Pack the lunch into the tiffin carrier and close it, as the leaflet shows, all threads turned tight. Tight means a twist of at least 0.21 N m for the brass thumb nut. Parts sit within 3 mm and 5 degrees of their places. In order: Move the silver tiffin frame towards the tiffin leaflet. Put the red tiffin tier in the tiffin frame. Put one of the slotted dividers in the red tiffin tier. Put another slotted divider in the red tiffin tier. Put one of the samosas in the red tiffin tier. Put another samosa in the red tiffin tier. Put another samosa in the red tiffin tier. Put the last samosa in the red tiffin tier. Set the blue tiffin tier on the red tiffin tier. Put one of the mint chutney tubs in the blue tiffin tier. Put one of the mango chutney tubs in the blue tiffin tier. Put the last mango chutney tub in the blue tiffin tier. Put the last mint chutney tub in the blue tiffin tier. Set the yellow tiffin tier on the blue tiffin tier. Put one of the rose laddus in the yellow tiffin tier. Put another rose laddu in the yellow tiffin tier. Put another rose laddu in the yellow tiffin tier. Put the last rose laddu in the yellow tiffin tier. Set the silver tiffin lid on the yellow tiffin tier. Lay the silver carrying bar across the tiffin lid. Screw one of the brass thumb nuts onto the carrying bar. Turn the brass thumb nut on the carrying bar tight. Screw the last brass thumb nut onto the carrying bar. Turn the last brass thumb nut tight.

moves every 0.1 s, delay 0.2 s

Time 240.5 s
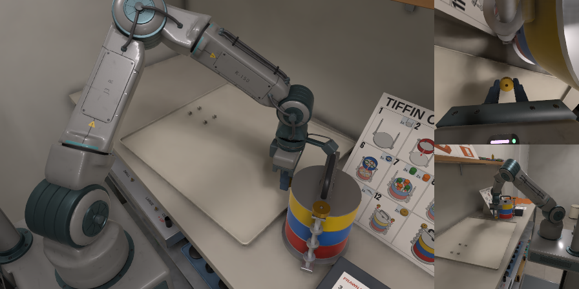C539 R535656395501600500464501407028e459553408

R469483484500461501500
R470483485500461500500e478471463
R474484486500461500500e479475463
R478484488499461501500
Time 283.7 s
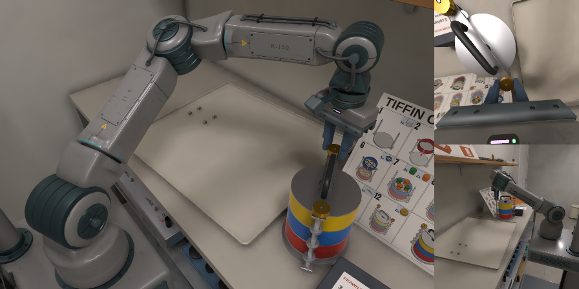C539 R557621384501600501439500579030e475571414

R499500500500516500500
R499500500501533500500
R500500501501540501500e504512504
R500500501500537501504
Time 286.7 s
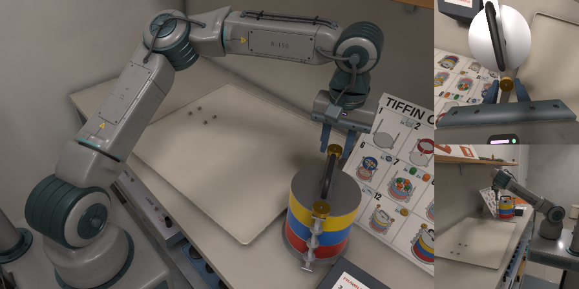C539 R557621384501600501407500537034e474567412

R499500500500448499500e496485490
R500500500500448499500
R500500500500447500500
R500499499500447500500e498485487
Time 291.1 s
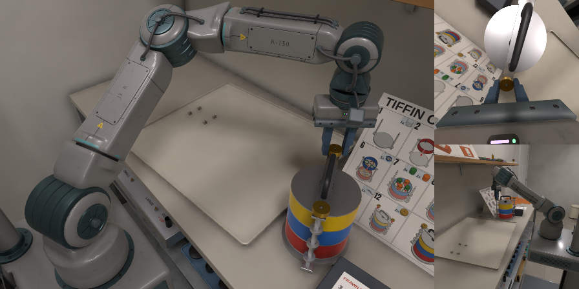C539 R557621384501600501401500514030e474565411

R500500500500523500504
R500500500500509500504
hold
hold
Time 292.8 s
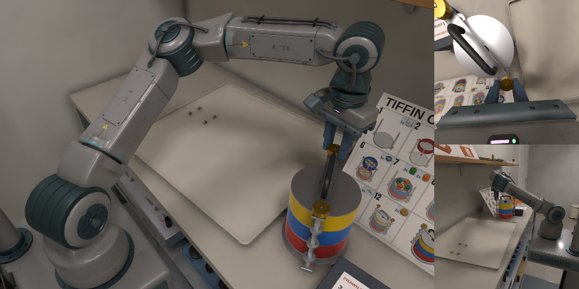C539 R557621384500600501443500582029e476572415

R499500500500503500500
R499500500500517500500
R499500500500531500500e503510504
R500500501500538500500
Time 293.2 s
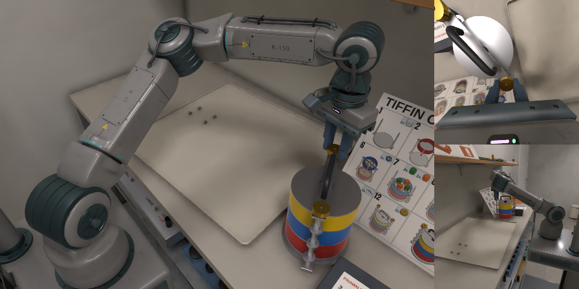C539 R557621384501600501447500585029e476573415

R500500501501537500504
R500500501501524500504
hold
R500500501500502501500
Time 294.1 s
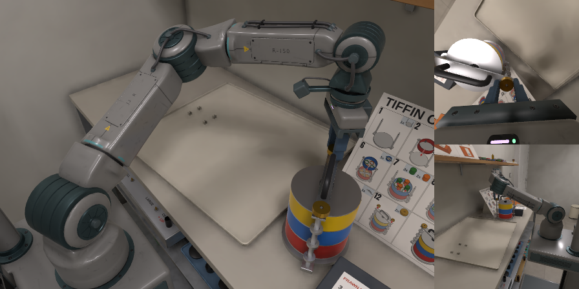C539 R557621384500600501500499600029e477577416

R500500501500514500500
hold
R500500501501501500500
hold
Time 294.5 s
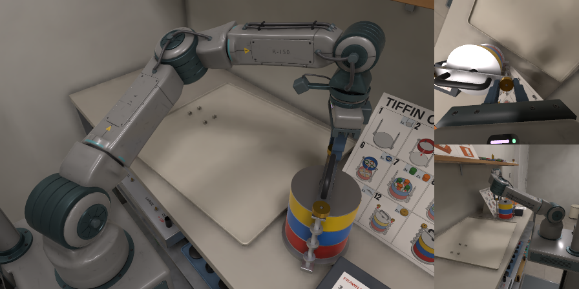C539 R557621384500600500517500599029e477579417

R500500501501500500510
R500500501500499500505
hold
hold
hold
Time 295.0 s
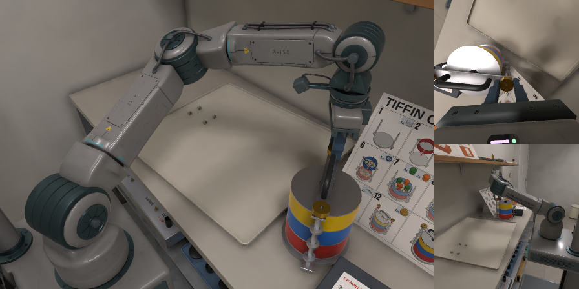C539 R557621384501600500518500598029e477579417

R500500500501500500500
R500500499501496500500
R500500499500478500500e498496499
R500500500500459499500
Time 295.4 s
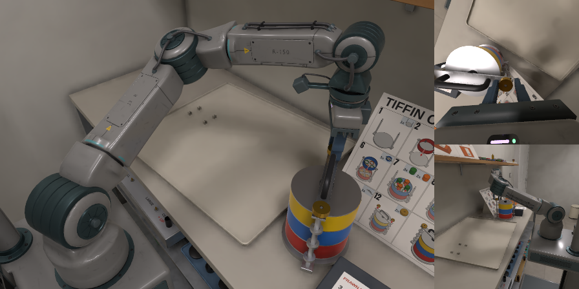C539 R557621384500600501517499598034e477578417

R500500500500449499500e495487496
R499499499500447500500
R500500500499447500500e496486494
R500500500500448499500
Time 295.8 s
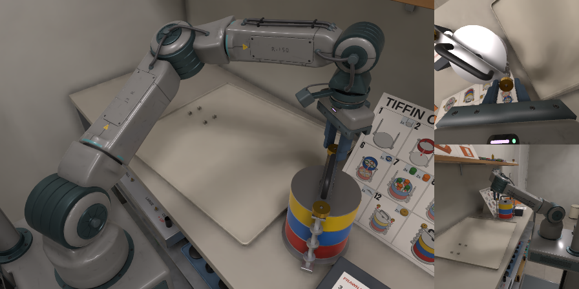C539 R557621384501600501458499591034e476575416

R500500500500448499500e495486493
R500499500500448500500
R500500500500447500500e496486491
R500500500500447499500
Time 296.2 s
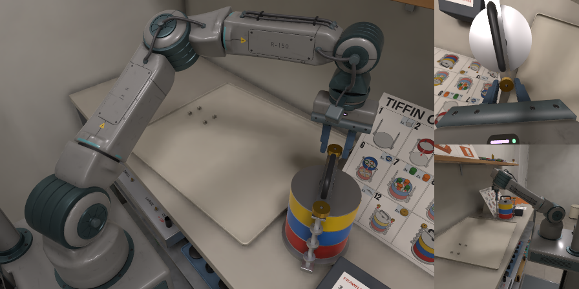C539 R557621384501600501406500535034e474568413

R500500499500448499500
R500499500500448500500e497485489
R500500500499447500500
R500500500499447499500
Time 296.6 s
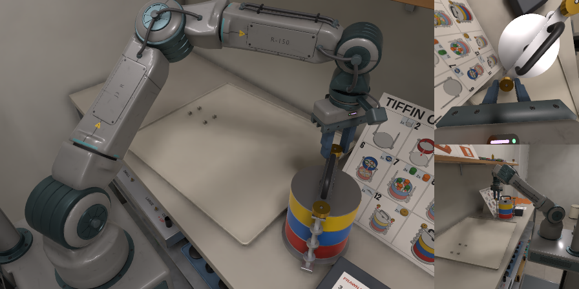C539 R557621384501600501409501458034e472561408

R500500499500448499500e497485486
R500500499500452500500
R500500501500469500500
R500499500500489500493
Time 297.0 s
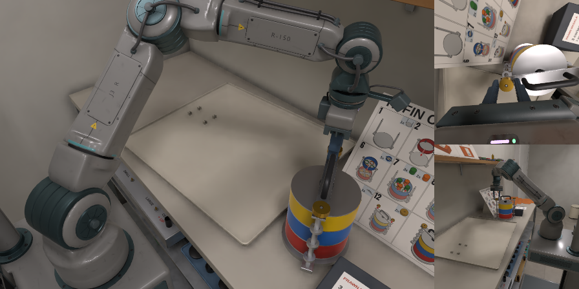C539 R557621384501600501465501406034e471554402

hold
R500500500500500500493
hold
R500500500500503500500
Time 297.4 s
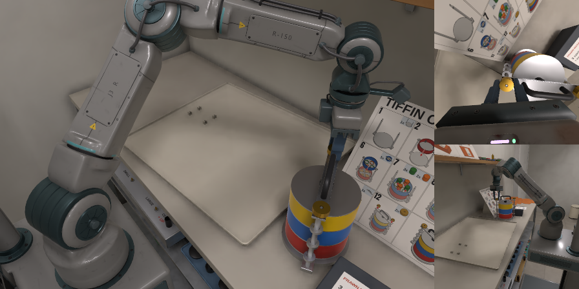C539 R557621384501600501482501402029e471552400

R500500500500517500500e501507507
R500500500500532500500
R500500500500538500500
R500500500500536501500
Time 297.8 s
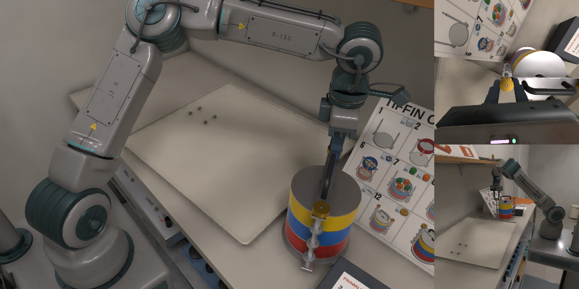C539 R557621384501600501466501406029e471553401

R500500500501524500500e503508508
hold
hold
R500500500500500500504
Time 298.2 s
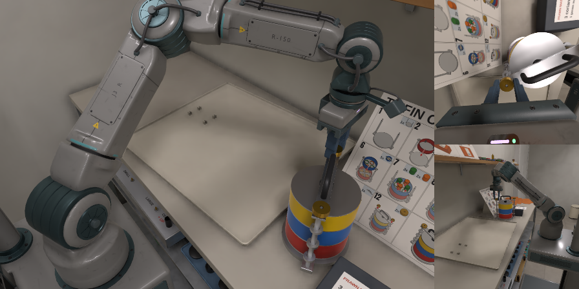C539 R557621384501600501431501428030e472557405

R500500500500503500500
R500500500500517500500
R500500500500532500500
R500500500500539501500
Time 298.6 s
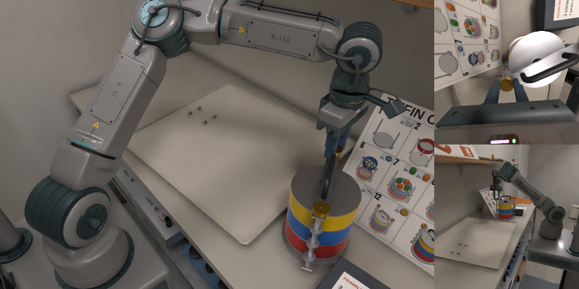C539 R557621384501600501427501431030e472558405

R500500500500537501500e503513509
R500500499500523500504
R500500500
hold
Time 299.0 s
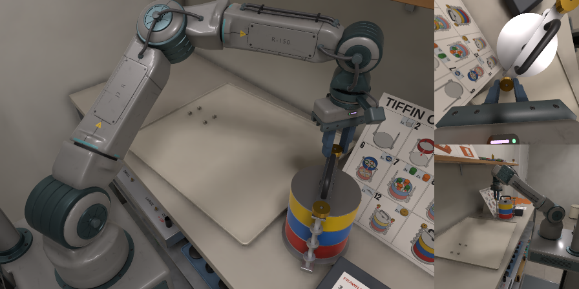C539 R557621384500600501403500476029e473562409

hold
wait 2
R500500500500508500500
R500500500500514500500
R500500500500511500500
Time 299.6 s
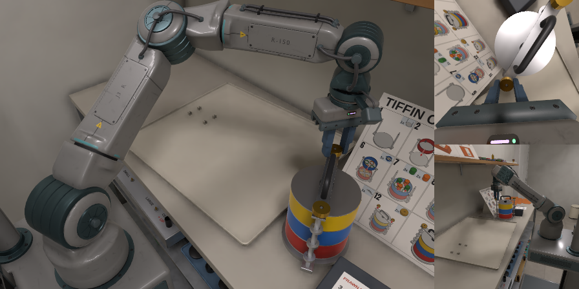C539 R557621384500600501402500479028e473563409

R500500500500505500504
hold
hold
hold
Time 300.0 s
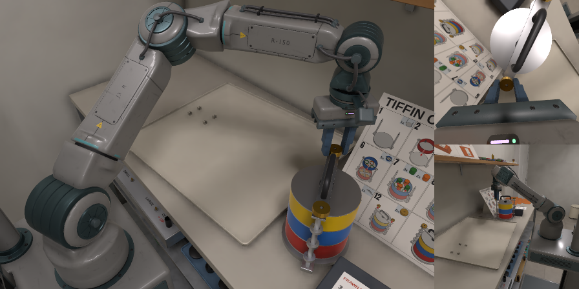C539 R557621384500600501400500492029e473563410

hold
R500500500500508500500
R500500500500514500500
R500500500500511500500
hold
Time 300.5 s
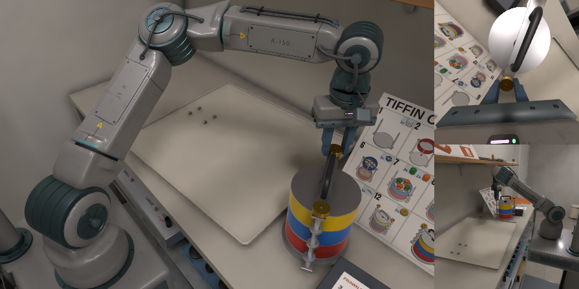C539 R557621384500600501400500499030e473564410

hold
R500500500500513500500e502507504
R500500500500524500500
R500500500500518500500
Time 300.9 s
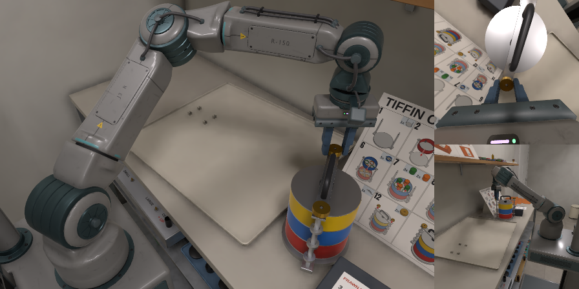C539 R557621384500600501400500507030e473564410

hold
hold
R500500499500517500500
R500500499500533500500e503511506
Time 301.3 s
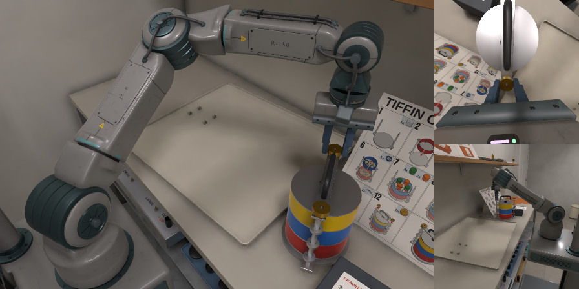C539 R557621384500600501404500528029e474567412

R500500500500539500504
R500500501500537500500
R500501500500524500504
hold
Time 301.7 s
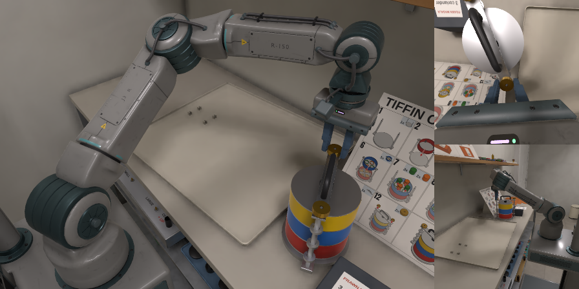C539 R557621384501600501426500567030e475570414

hold
hold
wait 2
R500500500500513500500e502505502
R500500500501523501500
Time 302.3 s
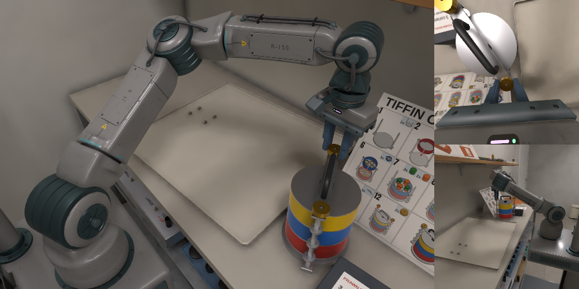C539 R557621384501600501436500577029e475571414

R500500500500517500500
R499500500500506500500
hold
R499500500500499500504
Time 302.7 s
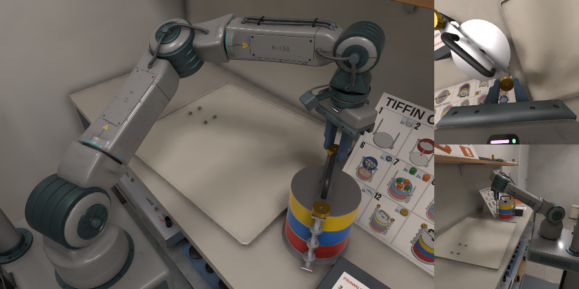C539 R557621384501600501454500589029e476573415

hold
R499500500500502500500
R500500500500516500500e503507503
R500500500500531501500
R500500501500538501500
R499500501501537500500e504510503
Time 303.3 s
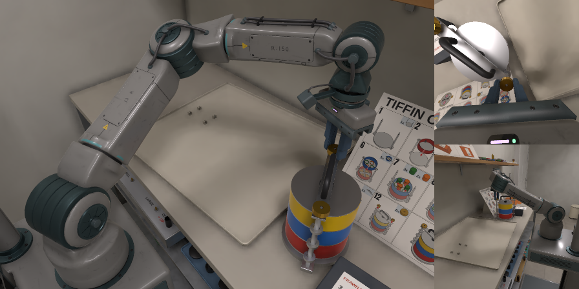C539 R557621384501600501464499593028e476574416

R499500501501524500504
hold
hold
hold
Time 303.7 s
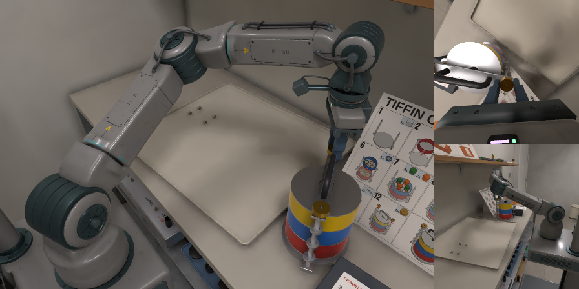C539 R557621384501600501510499599030e477578417

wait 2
R500501500500500500510
R500501501500500500505
R500500500
hold
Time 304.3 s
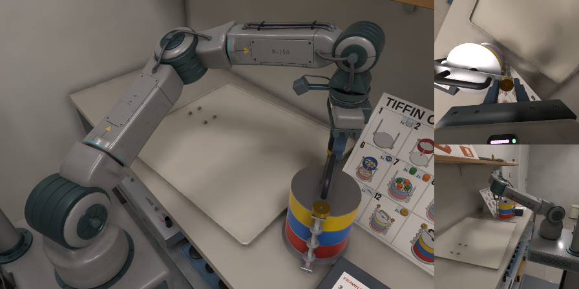C539 R557621384501600501512499599039e477578417

R500500499500488500500
R500500500500468500500e498492497
R500499500500453500500
R500500500500448499500e495487495
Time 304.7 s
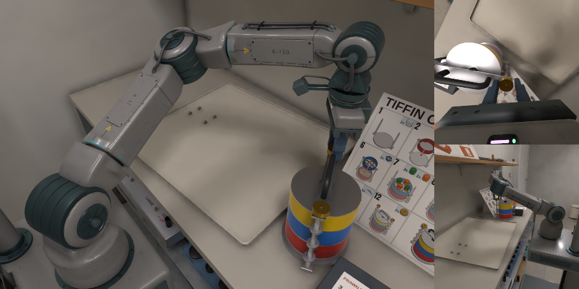C539 R557621384500600501505499600034e477578417

R500500500500447499500
R500500500500447500500e496486494
R500499500500448500500
R500500499500448499500
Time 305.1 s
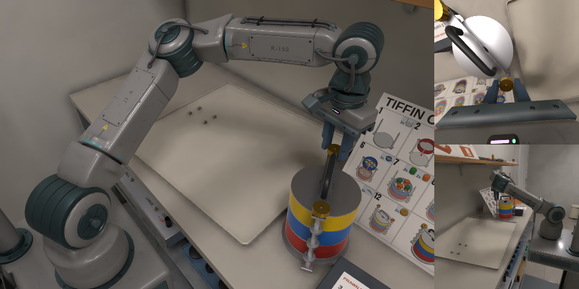C539 R557621384501600501436500577034e475572415

R500500500500447499500e495485491
R500500500500447500500
R500500500499448500500e497486490
R500500499500448499500
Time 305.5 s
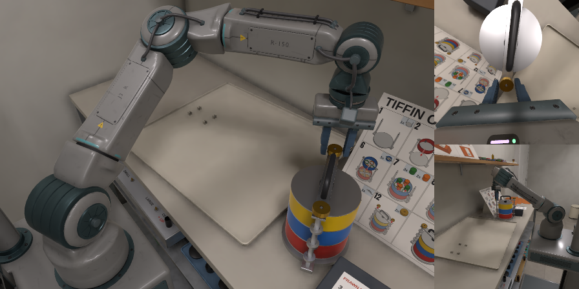C539 R557621384501600501400501510034e473565411

R500500500500448499500e497485489
R500500500500447500500
R500500500500447500500e498486487
R500499499500448500500
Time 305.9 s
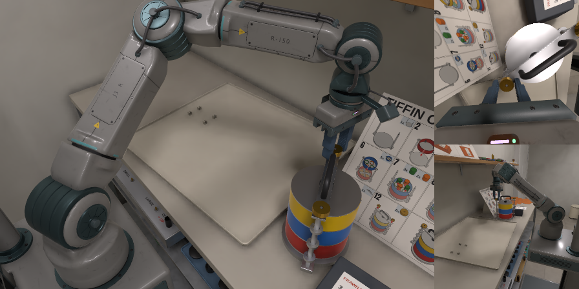C539 R557621384501600501423501437034e472558406

R500500500500460499500
R500500500500480499500
R500500500499495500493
hold
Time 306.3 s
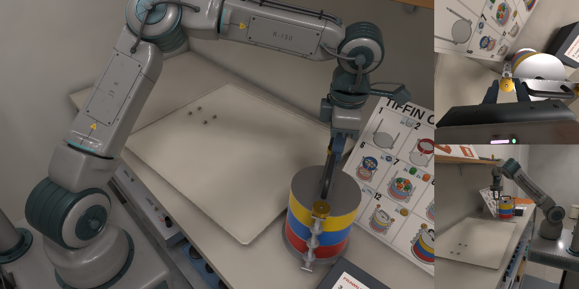C539 R557621384501600501484502401034e471552400

R500500500500500500493
hold
R500500500500509500500
R500500500500525500500e501509509
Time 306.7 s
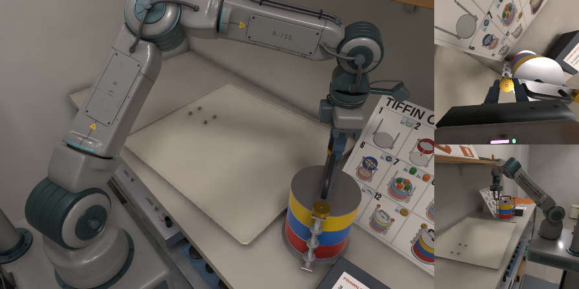C539 R557621384501600501489501401029e471552400

R500500500501536500504
R500500500500540500500
R500500500500531501504
R500500500501516500504
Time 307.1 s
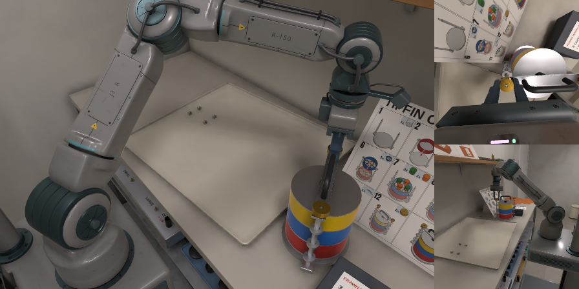C539 R557621384501600501458501409028e471555403

hold
hold
hold
hold
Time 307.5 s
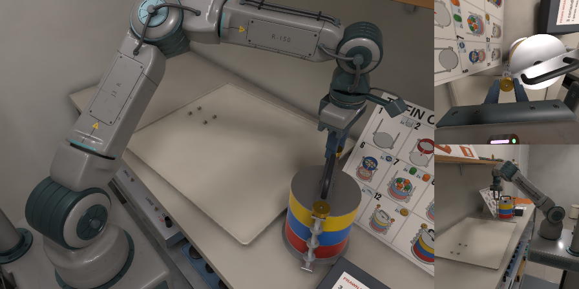C539 R557621384501600501435501424029e472557404

R500500500500511500500e501506506
R500500500500521500500
R500500500500516500500
R500500500500506500500
hold
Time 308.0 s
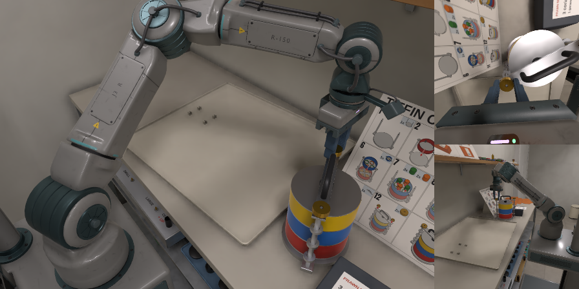C539 R557621384501600501424501435030e472558406

hold
R500500500500517500500
R500500500500533500500
R500500500500539501500e504514510
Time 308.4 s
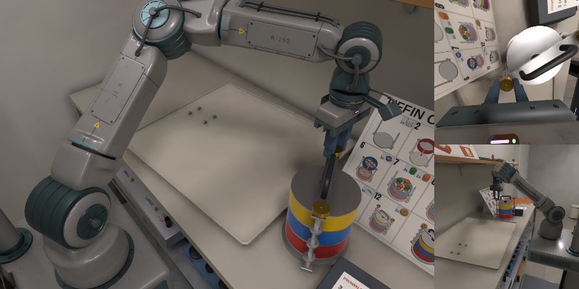C539 R557621384501600501421501438029e472559406

R500500500500537500500
R500500499500524500500
R500500500
hold
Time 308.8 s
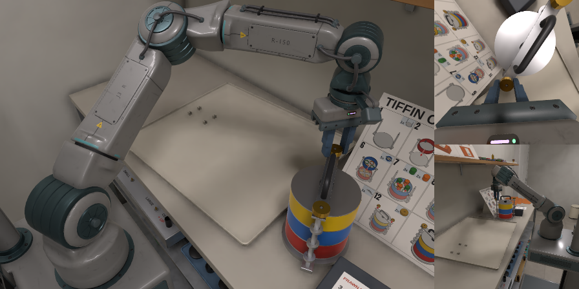C539 R557621384500600501401501485030e473563410

hold
R500500500500509500500
R500500500500515500500
R500500500501511500500
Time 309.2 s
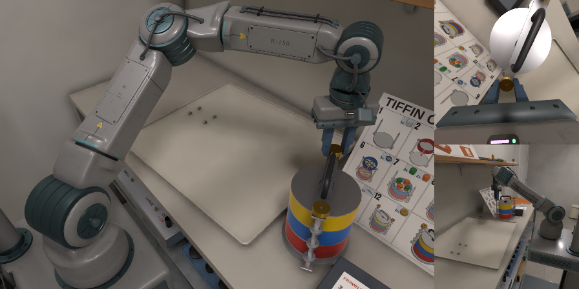C539 R557621384500600501400500493029e473564410

hold
R500500500500501500500
hold
R500500500500503500500
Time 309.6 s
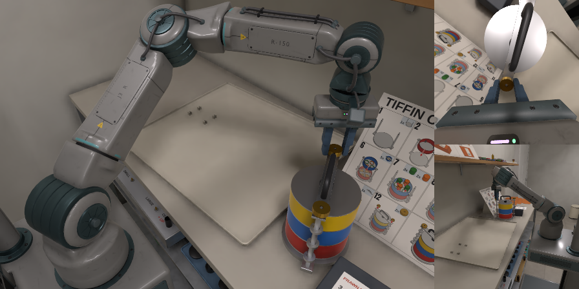C539 R557621384500600502400500507029e474565411

R500500500500513500500e501507504
R500500499500522500500
R500500500500517500500
hold
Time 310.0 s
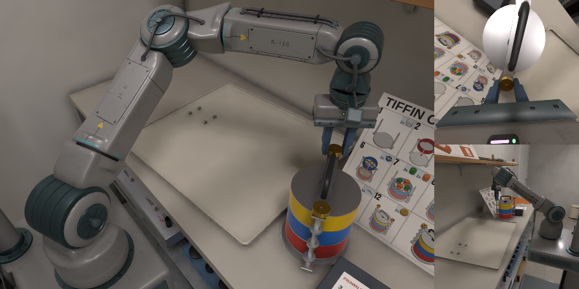C539 R557621384501600501401500515030e474566411

hold
R500500500500517500500
R500500500500533500500
R500500500500539501504e504514507
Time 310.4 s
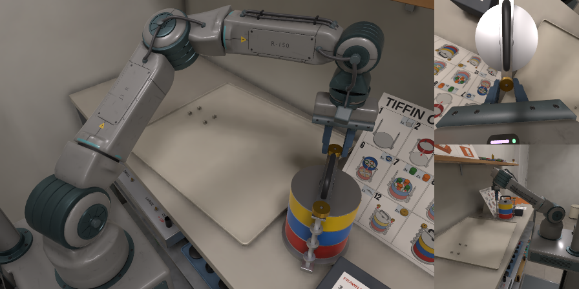C539 R557621384501600501404500530029e474567412

R500500500500537501500
R500500500500524500504
hold
R499500500500502500500
